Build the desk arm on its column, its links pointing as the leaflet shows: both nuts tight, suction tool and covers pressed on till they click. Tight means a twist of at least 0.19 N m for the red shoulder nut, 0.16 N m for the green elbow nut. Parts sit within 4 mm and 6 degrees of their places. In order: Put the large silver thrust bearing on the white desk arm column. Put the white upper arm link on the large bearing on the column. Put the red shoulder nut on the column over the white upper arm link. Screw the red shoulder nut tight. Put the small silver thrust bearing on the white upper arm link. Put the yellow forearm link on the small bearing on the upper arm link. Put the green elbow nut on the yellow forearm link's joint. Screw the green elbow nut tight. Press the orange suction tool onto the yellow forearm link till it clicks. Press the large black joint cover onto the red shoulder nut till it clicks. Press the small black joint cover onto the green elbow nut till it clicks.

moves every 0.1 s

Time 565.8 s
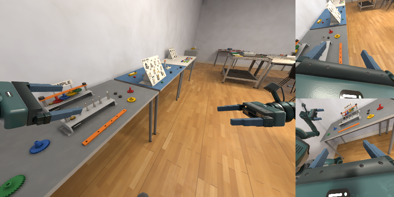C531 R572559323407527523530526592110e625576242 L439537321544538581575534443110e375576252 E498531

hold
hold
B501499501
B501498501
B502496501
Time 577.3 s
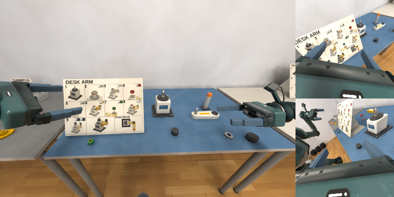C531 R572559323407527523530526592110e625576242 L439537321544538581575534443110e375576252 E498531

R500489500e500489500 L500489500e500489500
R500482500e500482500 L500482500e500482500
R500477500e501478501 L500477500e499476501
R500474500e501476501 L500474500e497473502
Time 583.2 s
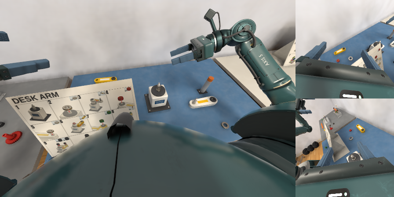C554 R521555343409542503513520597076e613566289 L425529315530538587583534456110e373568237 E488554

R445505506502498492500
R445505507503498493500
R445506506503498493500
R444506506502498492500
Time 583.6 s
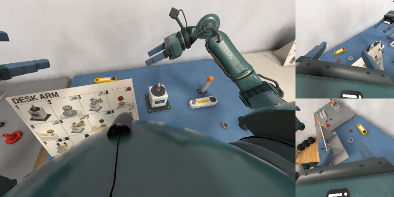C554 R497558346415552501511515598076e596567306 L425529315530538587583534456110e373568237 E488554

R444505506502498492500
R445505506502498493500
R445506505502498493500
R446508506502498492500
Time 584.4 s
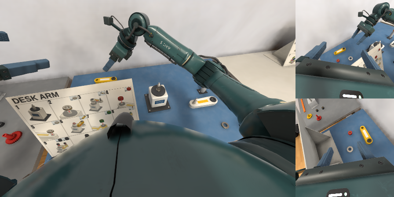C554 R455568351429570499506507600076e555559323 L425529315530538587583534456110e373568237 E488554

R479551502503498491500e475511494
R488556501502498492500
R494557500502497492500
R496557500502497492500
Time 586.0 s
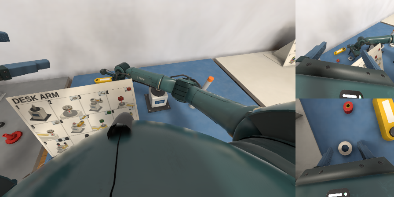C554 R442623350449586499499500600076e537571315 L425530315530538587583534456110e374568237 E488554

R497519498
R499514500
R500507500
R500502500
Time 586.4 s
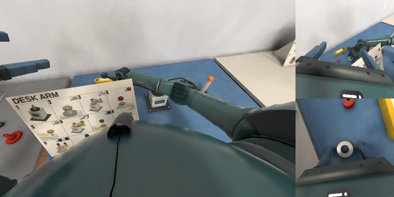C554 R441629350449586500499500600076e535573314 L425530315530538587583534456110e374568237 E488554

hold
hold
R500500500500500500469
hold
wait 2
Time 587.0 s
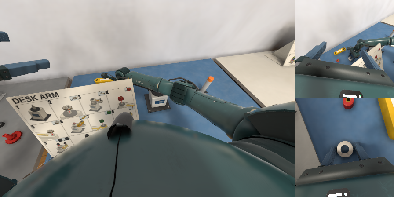C554 R441629350448586500499500600055e535573314 L425530315530538587583534456110e374568237 E488554

hold
R500500500500500500492
hold
hold
R500487500500500500504
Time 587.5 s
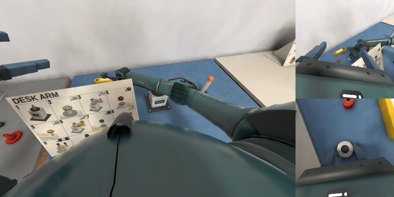C554 R442628350449586499499500600049e535573314 L425530315530538587583534456110e374568237 E488554

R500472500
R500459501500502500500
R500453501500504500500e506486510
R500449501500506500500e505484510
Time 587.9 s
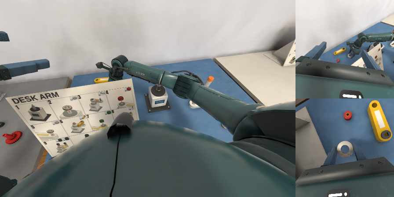C554 R441610350448586502503500600049e538568317 L425529315530538587583534456110e374568237 E488554

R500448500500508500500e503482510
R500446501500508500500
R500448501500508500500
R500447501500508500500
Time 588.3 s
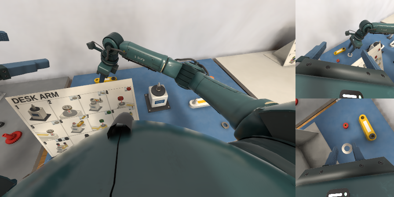C554 R442587350449586509516499599043e539559322 L425529315530538587583534456110e373568237 E488554

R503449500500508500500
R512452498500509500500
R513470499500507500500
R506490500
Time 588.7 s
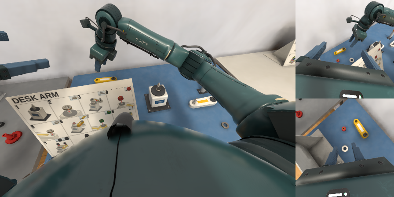C554 R445570350450586514526499597043e541550325 L425529315530538587583534456110e373568237 E488554

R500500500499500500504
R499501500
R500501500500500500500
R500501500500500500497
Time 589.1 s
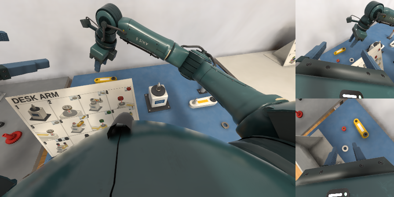C554 R445571350450586514526500596047e541550325 L425529315530538587583534456110e373568237 E488554

R500503500500499500529
R500515498500495500500
R500531497500491500500
R500544496500488500500
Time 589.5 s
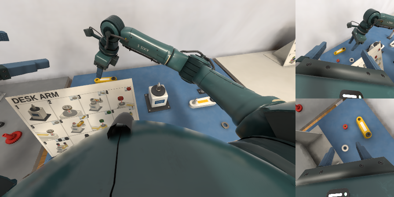C554 R445580349449586509517500599072e542553324 L425529315530538587583534456110e373568237 E488554

R501552494500486500500
R501555493500484500500
R501555494500484500500
R500551494500486500500
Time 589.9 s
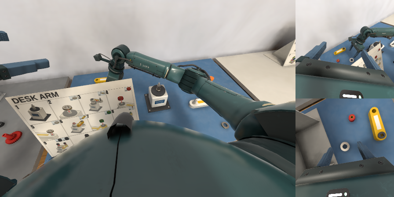C554 R446604346449586497494500600076e543564321 L425529315530538587583534456110e373568237 E488554

R501544494500488500500
R501532496500491500500
R500520498500494500500
R500509499
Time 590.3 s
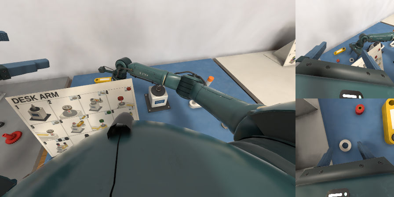C554 R446616345450586490482500598076e541569318 L425529315530538587583534456110e373568237 E488554

hold
hold
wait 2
R499501500
R495509498
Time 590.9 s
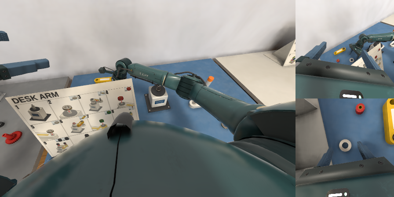C554 R445617345449586491482500598076e541569318 L425529315530538587583534456110e373568237 E488554

R491518497
R492522497
R494522498500499500486
R497519499
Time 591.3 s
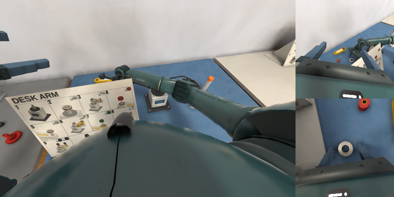C554 R443625344450586490481500598070e537572315 L425529315530538587583534456110e373568237 E488554

R499513499
R501507500
hold
hold
hold
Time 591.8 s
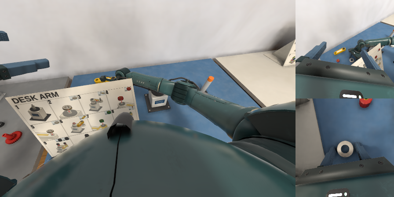C554 R442628344450586490481500598062e536573314 L425529315530538587583534456110e373568237 E488554

R500500500501500500482
hold
hold
hold
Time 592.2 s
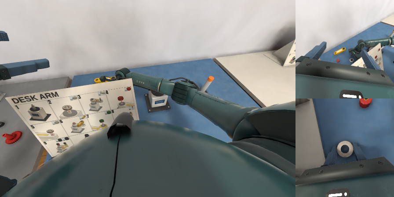C554 R442628344450586491481499598048e536573314 L425529315530538587583534456110e373568237 E488554

hold
hold
R500500500499500500495
hold
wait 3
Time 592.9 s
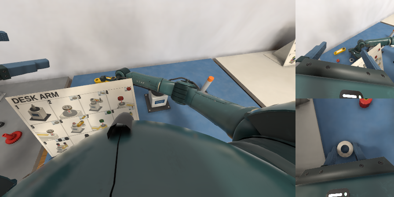C554 R442628344450586490481500598048e536573314 L425529315530538587583534456110e373568237 E488554

R500487500
R500473500500501500500
R499460501501503500500e506489508
R499453501500505500500
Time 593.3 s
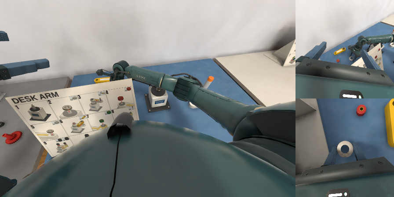C554 R442618344449586492483499599048e538570316 L425529315530538587583534456110e373568237 E488554

R500449500500507500500
R500448501500509500500
R500447501500510500500
R500448501500510500500
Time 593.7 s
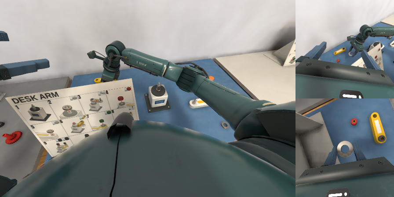C554 R442593344449586500498499600048e540562321 L425529315530538587583534456110e373568237 E488554

R501447501500510500500
R503448501500511500500
R511451500500512501500e505480507
R522457500500514501500e514487506
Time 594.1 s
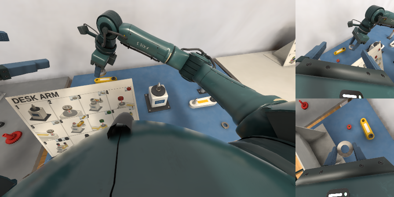C554 R446571344449586509516499599048e542552324 L425529315530538587583534456110e374568237 E488554

R535470500500514500500
R545484499500514500500
R550498499499513500500
R552507499499511499500
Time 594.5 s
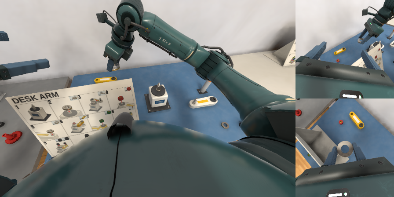C554 R463565344451585518534499594048e556551326 L425529315531538587583534456110e374568237 E488554

R552511498500510499500
R552513498500510500500
R552514498500510500500
R553514498499510499500
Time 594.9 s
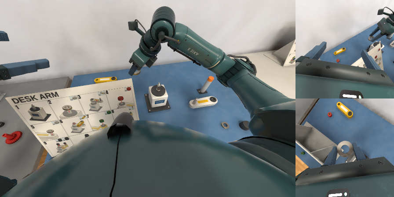C554 R488570342455585527550499587048e577556321 L425529315531538587583534456110e373568237 E488554

R552514498499509499500
R551515498500509500500
R545516498500509500500
R538517498500508500500
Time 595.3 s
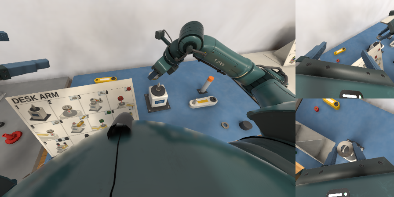C554 R509577341459585532561500579048e597558310 L425529315531538587583534456110e373568237 E488554

R523517499
R510514500500502499500
R503509500
hold
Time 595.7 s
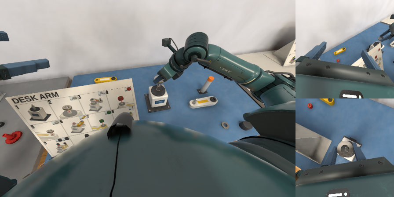C554 R513582341460586533564499577048e604559305 L425529315530538587583534456110e373568237 E488554

hold
hold
R501504501
R503508500499500501500
R503509500
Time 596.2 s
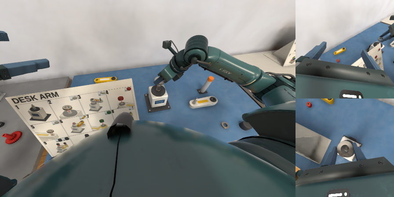C554 R514584341460586532564501577048e605560304 L425529315530538587583534456110e373568237 E488554

R500507501
R500510501
R500513500
R500514500
